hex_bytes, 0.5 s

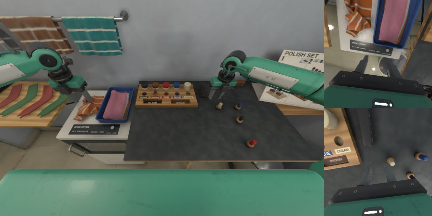R 300 445 428, 0 100 0, 100 0 0, 38. L -380 383 348, 0 100 0, 100 0 0, 58. Base. Head 0 52. Camera 1392, 0 79 61, 100 0 0

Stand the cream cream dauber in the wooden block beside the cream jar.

750A4E89C800800800A6680080080080080080079F800800800800800
